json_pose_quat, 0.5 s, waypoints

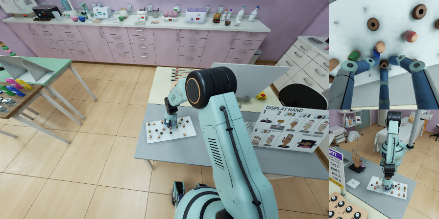R 461 208 24, 0 0 -100, 59 81 0, 23, tips 0 -19 147, 17 9 147, -17 10 147. Base. Camera 45 216 763, 59 5 -81, 9 -100 0
{"arm": {"position": [0.461, 0.208, 0.024], "rotation": [0.001, -0.309, -0.951, 0.001], "gripper": 0.023, "thumb": [0.000, -0.019, 0.147], "index": [0.017, 0.009, 0.147], "middle": [-0.017, 0.010, 0.147]}, "base": [0.000, 0.000, 0.000]}

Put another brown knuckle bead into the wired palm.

{"arm": {"gripper": 0.000, "thumb": [0.000, -0.008, 0.143], "index": [0.005, 0.003, 0.142], "middle": [-0.004, 0.002, 0.141]}}
